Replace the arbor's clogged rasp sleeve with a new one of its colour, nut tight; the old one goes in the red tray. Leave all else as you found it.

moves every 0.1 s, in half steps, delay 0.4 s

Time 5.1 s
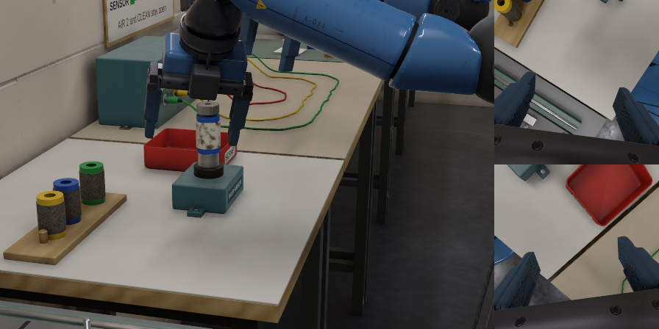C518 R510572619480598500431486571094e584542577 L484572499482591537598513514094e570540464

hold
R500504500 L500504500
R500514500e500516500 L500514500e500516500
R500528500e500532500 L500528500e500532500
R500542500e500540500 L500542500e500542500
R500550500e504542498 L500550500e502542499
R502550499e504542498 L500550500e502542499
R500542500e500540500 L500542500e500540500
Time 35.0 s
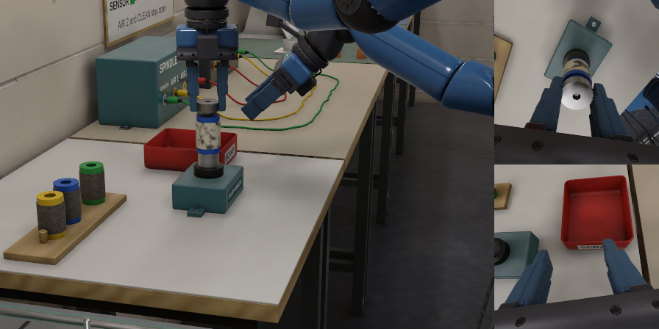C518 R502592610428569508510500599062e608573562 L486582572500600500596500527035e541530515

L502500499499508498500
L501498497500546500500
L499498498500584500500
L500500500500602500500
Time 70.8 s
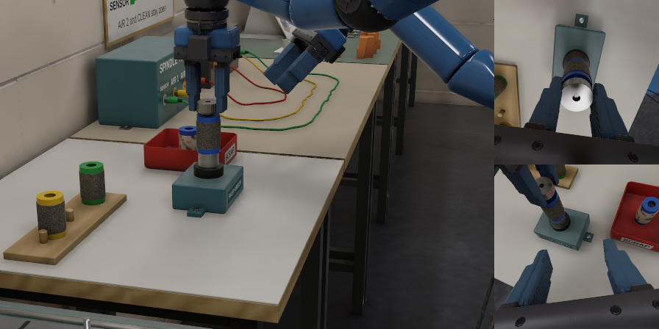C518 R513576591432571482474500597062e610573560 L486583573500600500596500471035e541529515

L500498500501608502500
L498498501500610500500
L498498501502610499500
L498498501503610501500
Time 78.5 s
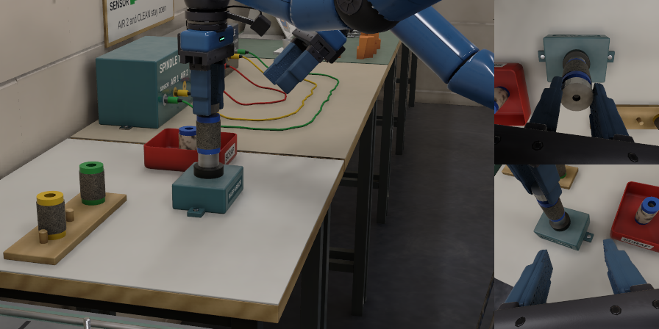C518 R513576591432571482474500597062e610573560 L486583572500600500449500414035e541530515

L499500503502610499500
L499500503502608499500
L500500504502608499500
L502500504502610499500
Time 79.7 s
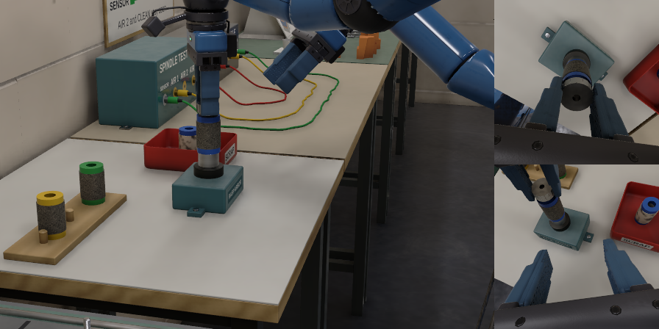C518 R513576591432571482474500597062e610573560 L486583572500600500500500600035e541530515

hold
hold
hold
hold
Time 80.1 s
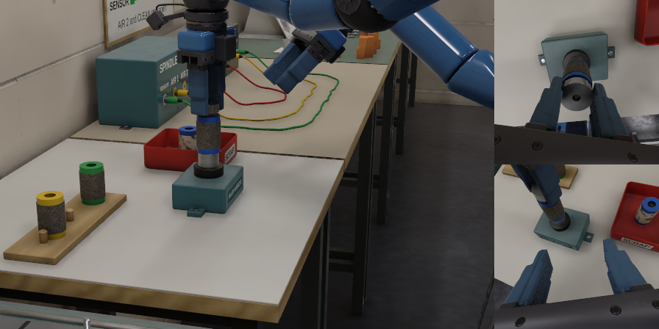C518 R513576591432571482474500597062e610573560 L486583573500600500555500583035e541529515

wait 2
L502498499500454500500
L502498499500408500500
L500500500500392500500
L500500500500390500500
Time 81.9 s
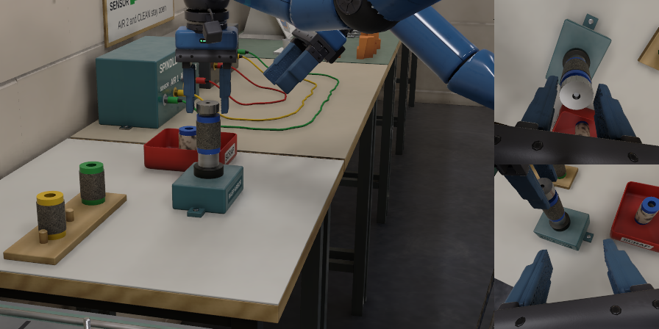C518 R513576591432571482474500597062e610573560 L486583573500600500400500494045e541530515

L500500500500390500500
L502500499500392500500
L502500499500392500500
L500500500500392500500
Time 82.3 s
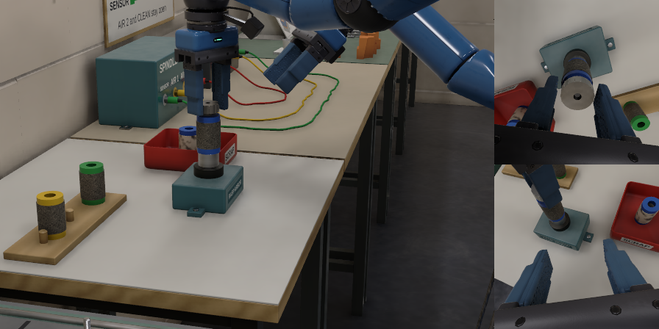C518 R513576591432571482474500597062e610573560 L486583573500600500437500422045e541529515

L500500500500390500500
L500498500500390500500
L500498500500392500500
L500498500500392500500
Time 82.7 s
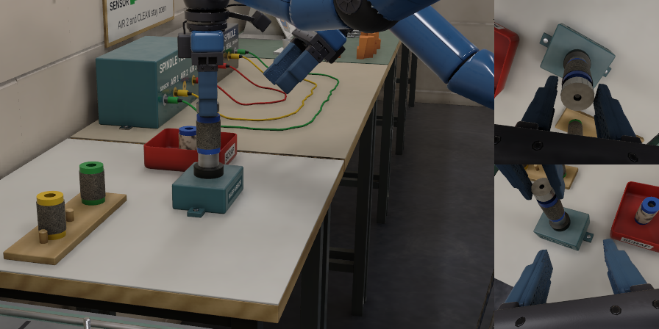C518 R513576591432571482474500597062e610573560 L486583573500600500516500401045e541530515

L500500500500390500500
L500500500500398500500
L500500500500436500500
hold
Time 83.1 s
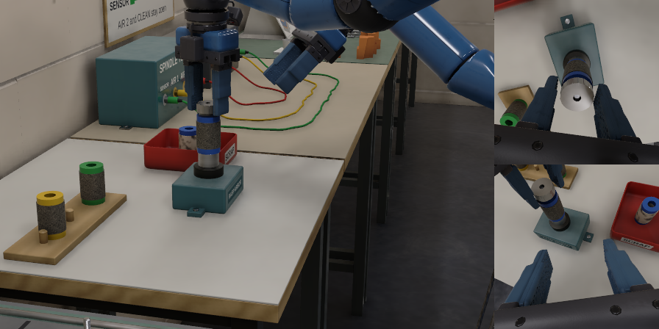C518 R513576591432571482474500597062e610573560 L486583573500600500589500454045e541529515

hold
L502498499500500500479
hold
L500500500
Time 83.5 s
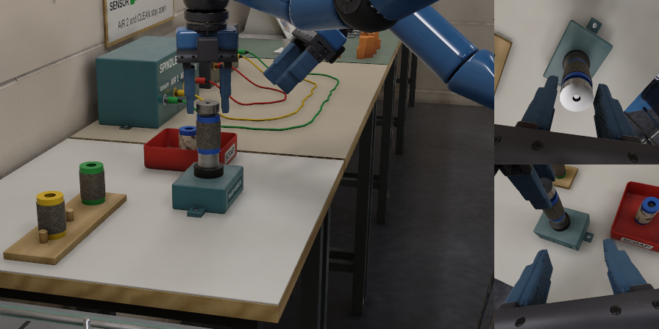C518 R513576591432571482474500597062e610573560 L486583573500600500599500511045e541529515

hold
hold
hold
L500500500500508500500
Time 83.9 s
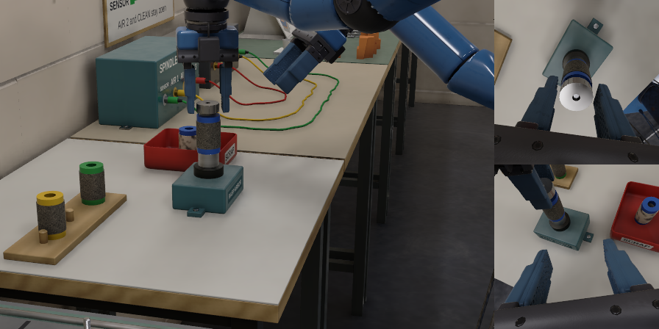C518 R513576591432571482474500597062e610573560 L486583573500600500599500512045e541530515

L500500500500548500500
L500500500500588500500
L500500500500604500500
L500500500500608500500
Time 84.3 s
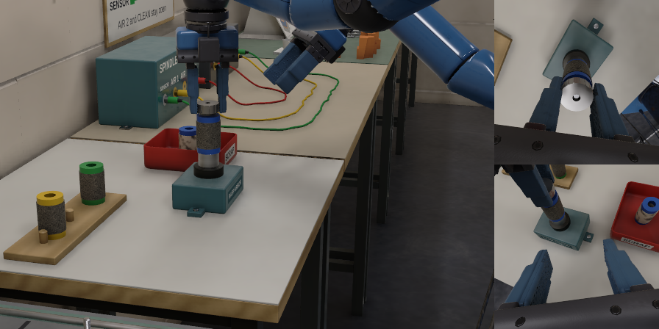C518 R513576591432571482474500597062e610573560 L486583573500600500599500512035e541529515

L500500500500610500500
L500500500500610500500
L498500501502610499500
L498500501502608499500
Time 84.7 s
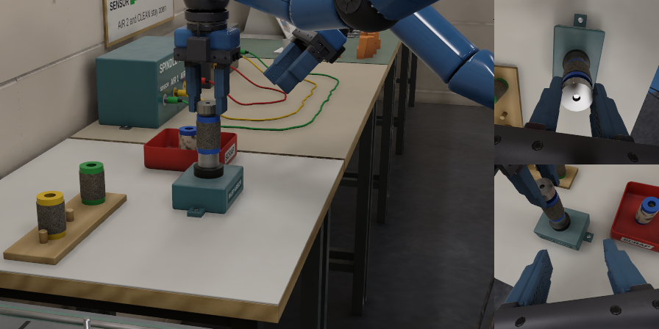C518 R513576591432571482474500597062e610573560 L486583573500600500586500449035e541529515

L498500501501608502500
L498500501501610502500
L498500501502610499500
L499500503502608499500
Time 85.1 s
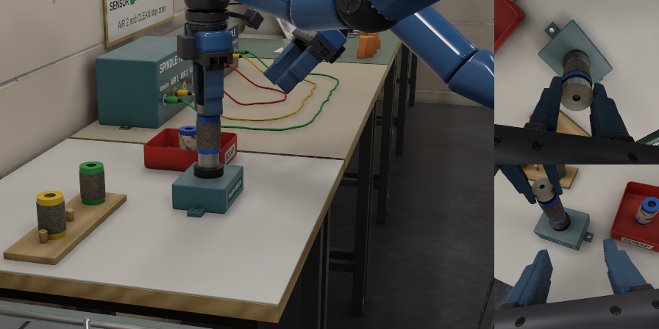C518 R513576591432571482474500597062e610573560 L486583573500600500530500405035e541529515

L499500503502610499500
L499500503502610499500
L499500503502610499500
L499500503502608499500
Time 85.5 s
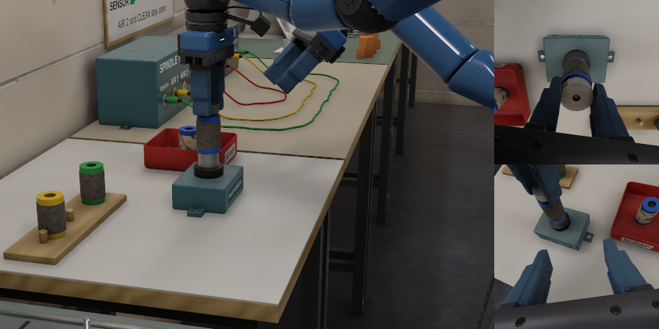C518 R513576591432571482474500597062e610573560 L486583572500600500441500419035e541529515

L499500503502610499500
L500500504502610499500
L500500504502610499500
L502500504502608499500
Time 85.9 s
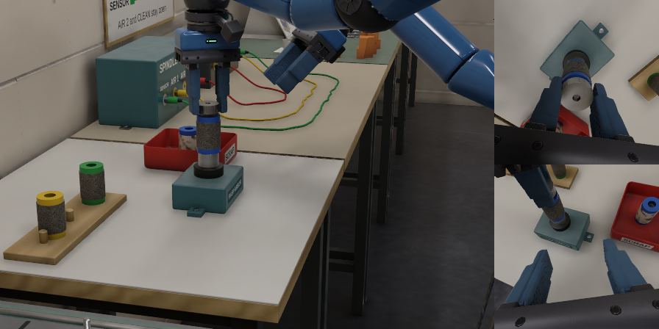C518 R513576591432571482474500597062e610573560 L486583572500600499401500490035e541530515

L502500504502608499500
L502500504502610499500
L501500502502610499500
L501500502500610500500
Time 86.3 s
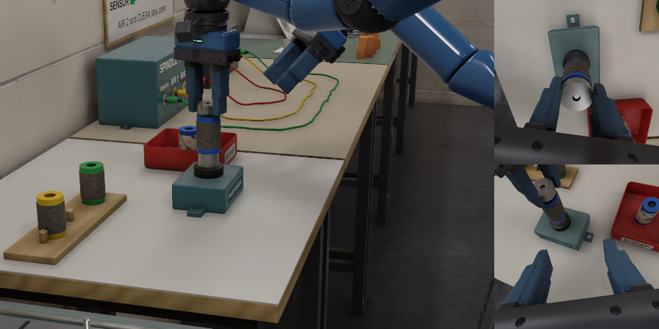C518 R513576591432571482474500597062e610573560 L486583572500600500419500559035e541530515

L501500502500610500500
L501500502500602500510
L501500502500562500500
L501500502500522500500
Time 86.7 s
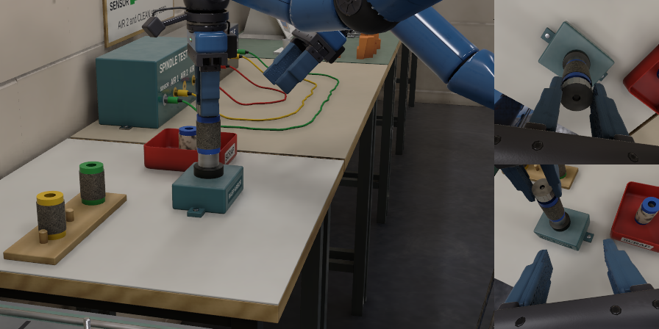C518 R513576591432571482474500597062e610573560 L485584572500600500489500599035e541530515

hold
hold
hold
hold
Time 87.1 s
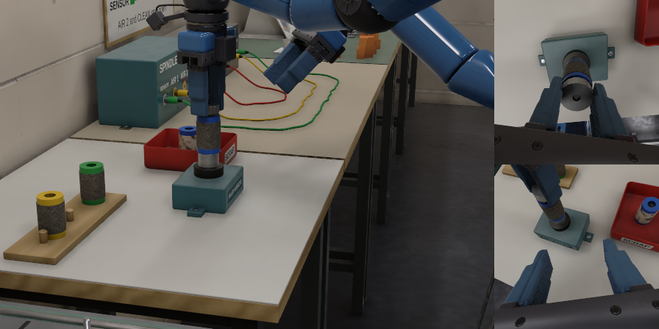C518 R513576591432571482474500597062e610573560 L486584573500600500554500584035e541530515

hold
hold
L502500499500454500500
L502500499499408498500
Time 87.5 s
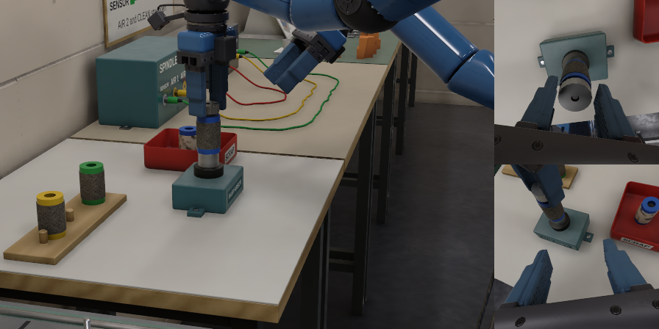C518 R513576591432571482474500597062e610573560 L486584573500600500556500583045e541530515

L500500500499392498500
L500498500500392500500
L500498500500390500500
L500500500500390500500
L500500500500392500500
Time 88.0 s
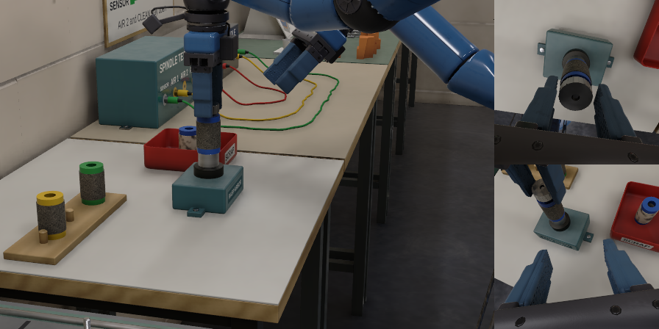C518 R513576591432571482474500597062e610573560 L486584573501600500514500599045e541530515

L502500499500392500500
L502498499500392500500
L500500500499390498500
L500500500499392498500
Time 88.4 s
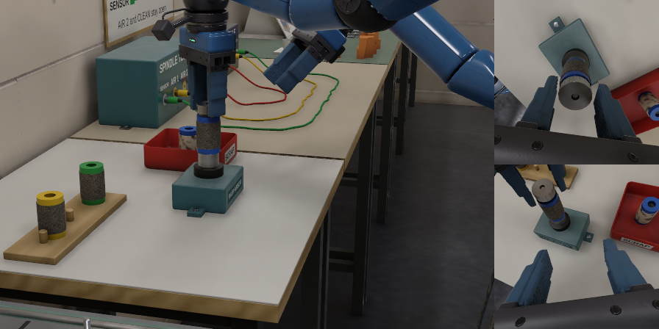C518 R513576591432571482474500597062e610573560 L486584573500600500436500577045e541529515

L500498500500392500500
L500500500500390500500
L500500500500390500500
L500498500500392500500
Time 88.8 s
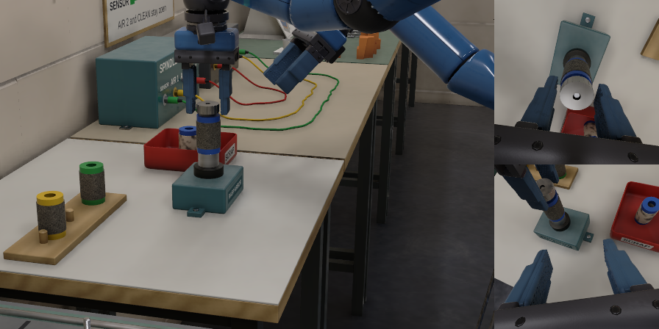C518 R513576591432571482474500597062e610573560 L486584573501600500400501505045e541530515

L502498499499392498500
L502500499499392498500
L500500500500390500500
L500500500500392500500
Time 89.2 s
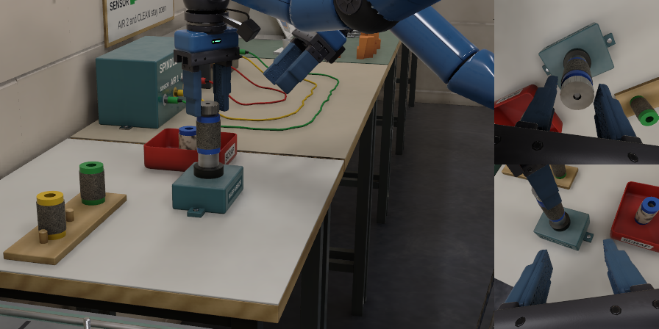C518 R513576591432571482474500597062e610573560 L486584573500600501429500429045e541530515

L500500500500392500500
L500498500500390500500
L500498500500390500500
L500500500500392500500
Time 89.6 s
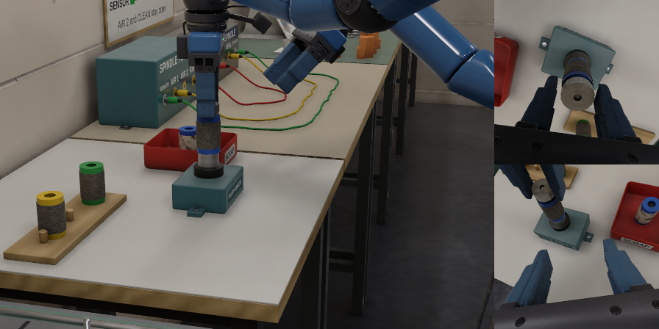C518 R513576591432571482474500597062e610573560 L486584573500600500505500400045e541530515

L500500500500392500500
L502500499500392500500
L502500499500398500500
L500498500500438500500
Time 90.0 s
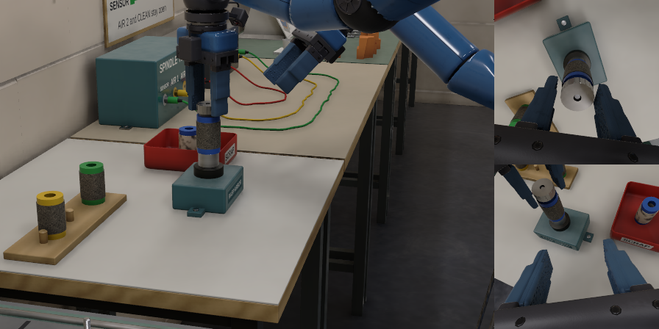C518 R513576591432571482474500597062e610573560 L486584573500600500577500436045e541530515

L500498500500480500500
hold
L500500500500500500478
hold
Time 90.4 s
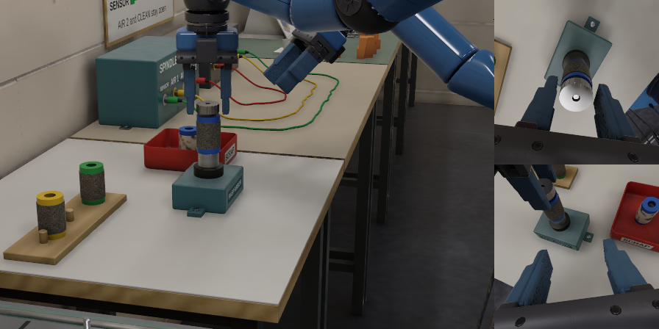C518 R513576591432571482474500597062e610573560 L486584573500600500600500507045e541530515

hold
hold
hold
hold
L500500500500506500500
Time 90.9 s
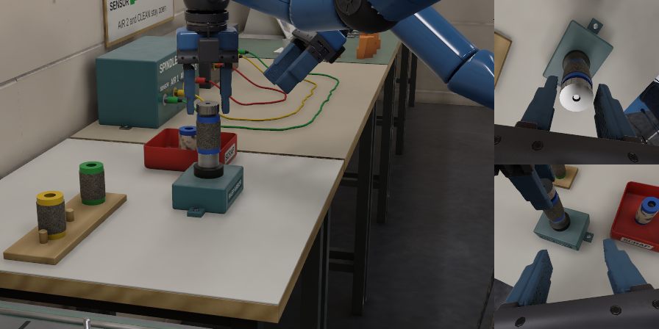C518 R513576591432571482474500597062e610573560 L486584573500600500599500510038e541530515

L500500500500544500500
L500500500500584500500
L500500500500600500500
L500500500500602500500
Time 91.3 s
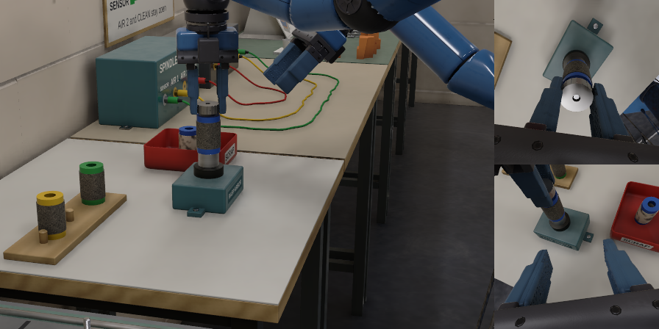C518 R513576591432571482474500597062e610573560 L486584573500600500600500510035e541530515

L500500500500602500500
L500500500500602500500
L498500501500602500500
L498500501500604500500
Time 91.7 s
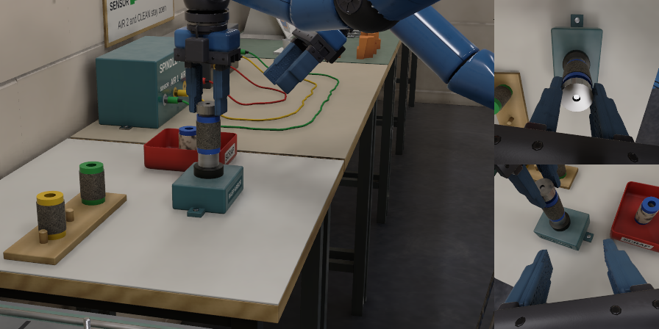C518 R513576591432571482474500597062e610573560 L486584573500600500582500443035e541530515

L498500501500604500500
L498500501500602500500
L498500501502602499500
L498500501502602499500
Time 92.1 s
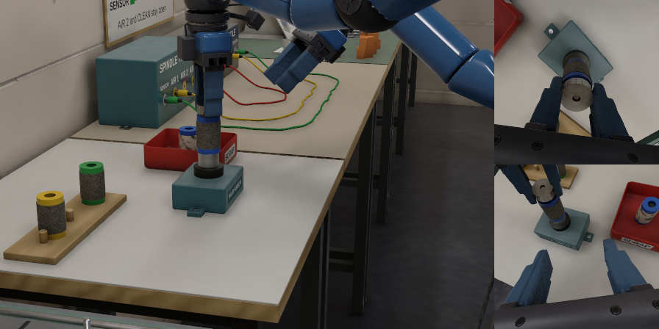C518 R513576591432571482474500597062e610573560 L486584573500600500527500404035e541530515

L497500504503602501500
L497500504503604501500
L499500503502604499500
L499500503502602499500
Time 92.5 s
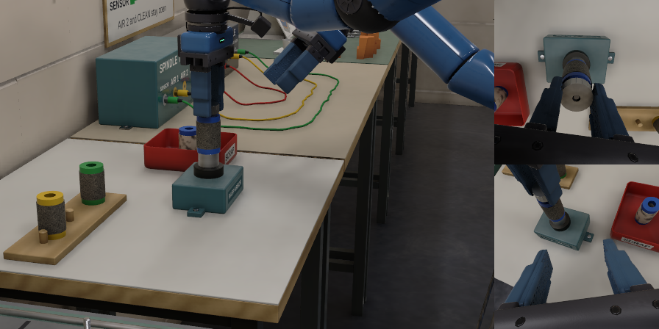C518 R513576591432571482474500597062e610573560 L486584572500600500452500413035e541530515

L499500503502602499500
L500500504502602499500
L500500504502604499500
L500500504500604500500
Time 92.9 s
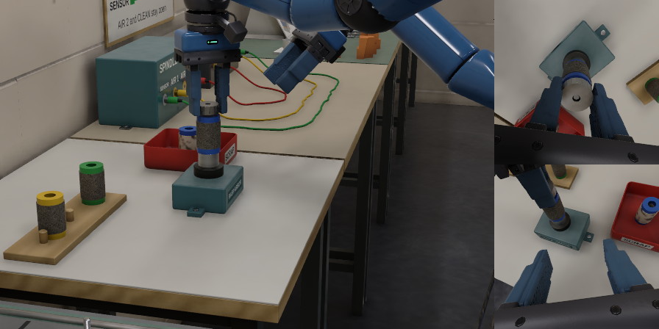C518 R513576591432571482474500597062e610573560 L486584572500600500404500473035e541530515

L500500504500602500500
L502500504502602499500
L502500504502604499500
L502500504500604500500
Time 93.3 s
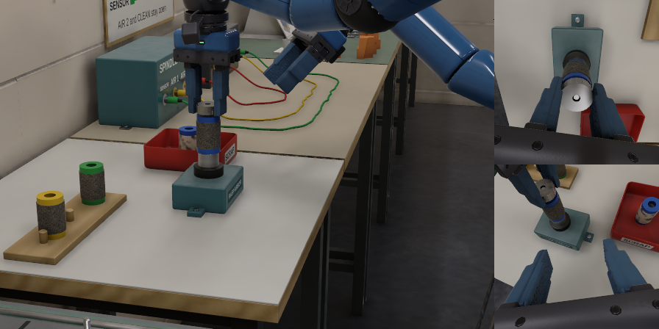C518 R513576591432571482474500597062e610573560 L486584572500600500413500549035e541530515

L501500502501598502500
L499500503502586499500
L499500503500566500500
L499500503500548500500
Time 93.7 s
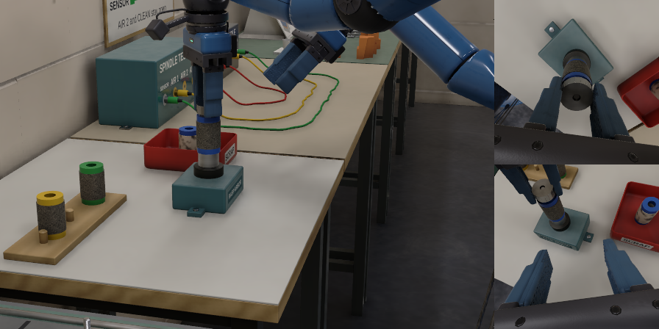C518 R513576591432571482474500597062e610573560 L486584572500600500470500596036e541530515

L501500502502526499500
hold
L501500502500504500500
hold
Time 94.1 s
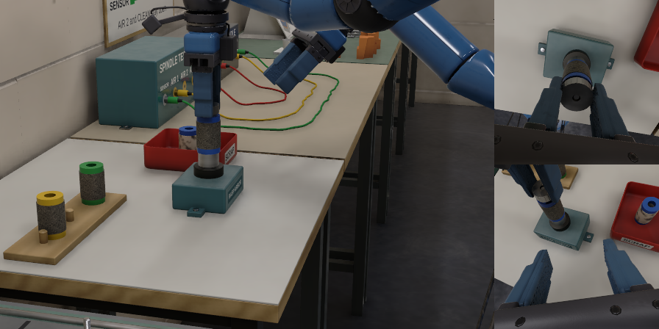C518 R513576591432571482474500597062e610573560 L486584572500600500526500597036e541529515

hold
L501500502500530500500
L501500502500554500500
L501500502500540500500
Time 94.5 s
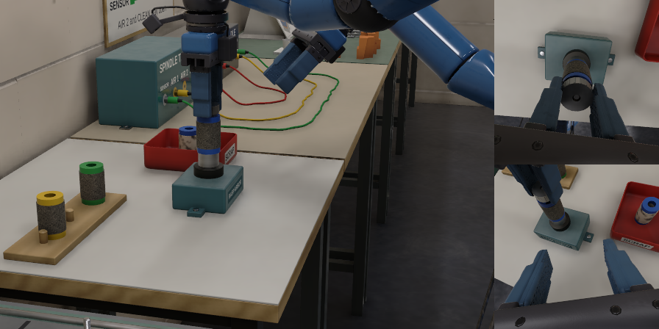C518 R513576591432571482474500597062e610573560 L486584572500600500533500594035e541529515

hold
hold
L501500502502504499521
hold
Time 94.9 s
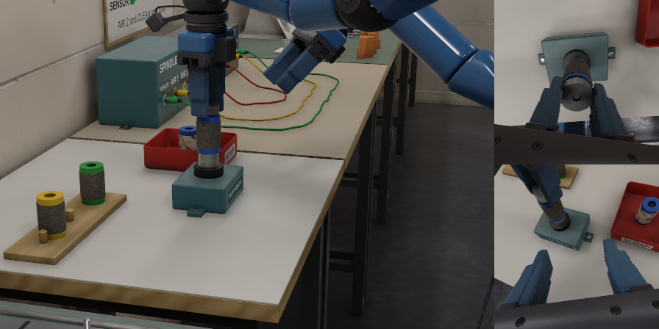C518 R513576591432571482474500597062e610573560 L486584573500600500553500585035e541529515

hold
hold
hold
hold
L499498498
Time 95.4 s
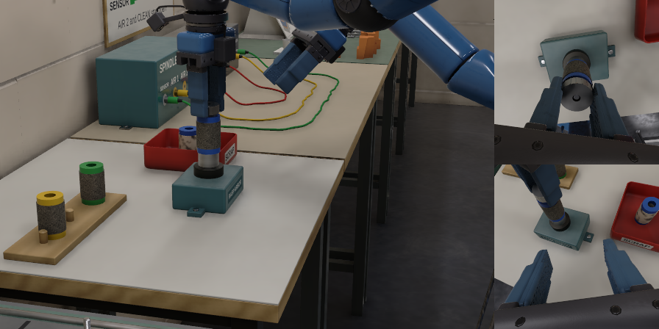C518 R513576591432571482474500597062e610573560 L486584573501600500555500583035e541529515

L499492498
L500484500501500502500
L500472500502500504500
L500466500506500506500
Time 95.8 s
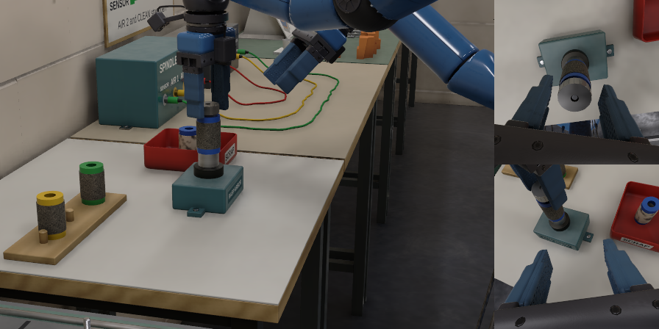C518 R513576591432571482474500597062e610573560 L486584573501600500556499583056e541529515

L500466500513500511500
L500472500520500519500
L506472494521500522500
L513470486523500521500
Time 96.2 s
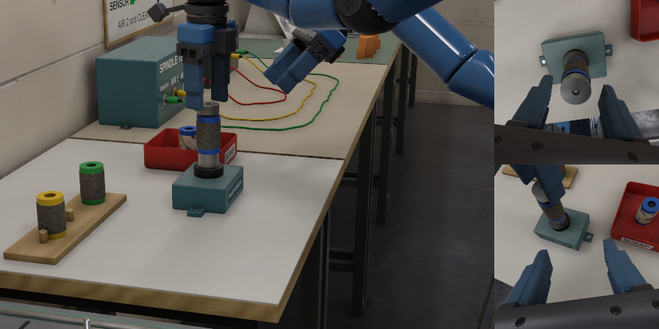C518 R513576591432571482474500597062e610573560 L485579573499600502556499583056e541530515

L520474478523500521500
L528482471524500523500
L534490466524500523500
L536494462523500521500
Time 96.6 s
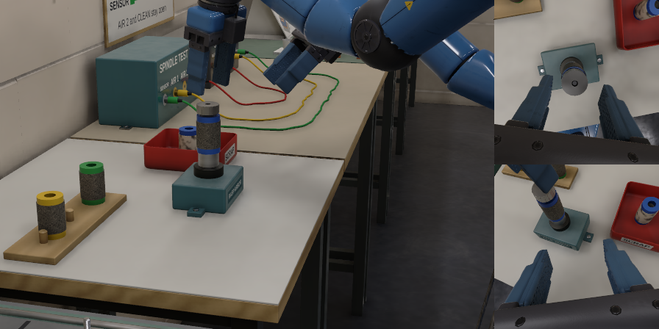C518 R513576591432571482474500597062e610573560 L486573572485597516557495582056e546541509

L540500460523500521500
L540504457524500523500
L542508456524500523500
L544510455523500521500
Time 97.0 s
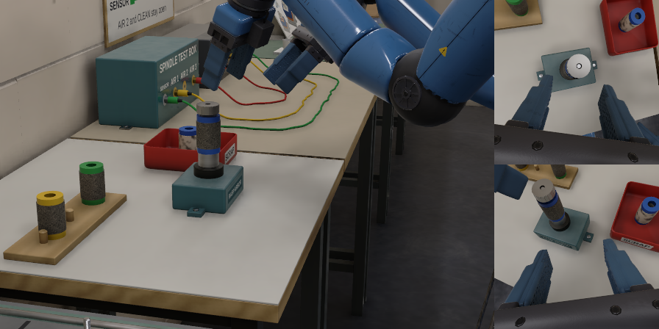C518 R513576591432571482474500597062e610573560 L494569564467587535558490581056e561559494

L540510457520500519500
L533508464516500516500
L519506480510500510500
hold
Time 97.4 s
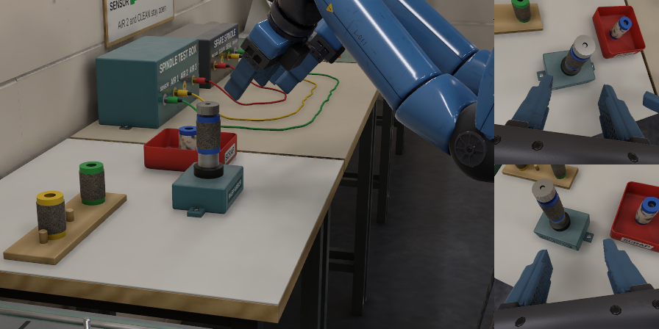C518 R513576591432571482474500597062e610573560 L502570556454575548560486579056e573568482

hold
hold
L500500500
hold
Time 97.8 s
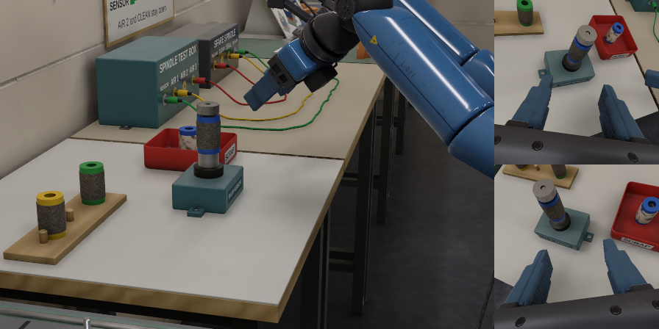C518 R513576591432571482474500597062e610573560 L508571549447564556562484577056e587573467

hold
L502498499
L502498499
hold
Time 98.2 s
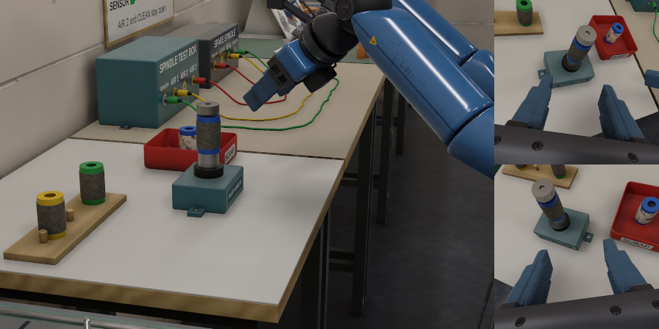C518 R513576591432571482474500597062e610573560 L507571550447564555562484577056e587573467

hold
hold
hold
hold
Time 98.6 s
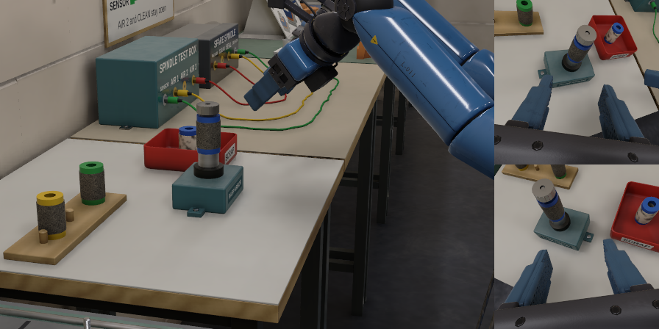C518 R513576591432571482474500597062e610573560 L508571550447564555562484577056e587573467

L500500500
hold
hold
hold
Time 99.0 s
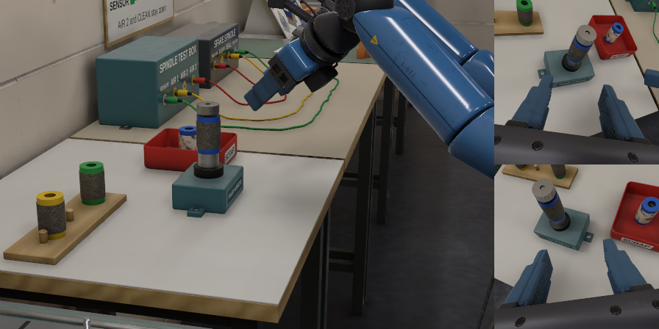C518 R513576591432571482474500597062e610573560 L508571550447564555562484577056e587573467

hold
hold
hold
hold
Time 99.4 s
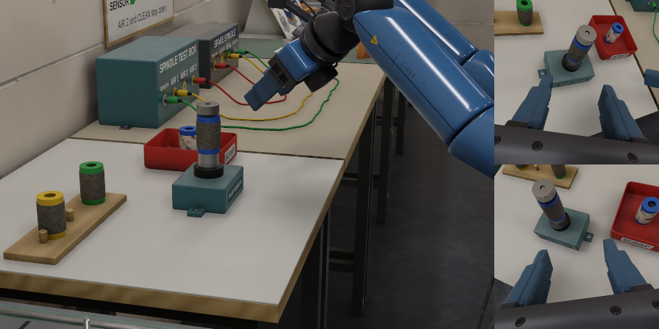C518 R513576591432571482474500597062e610573560 L508571550447564555562484577056e587573467

done
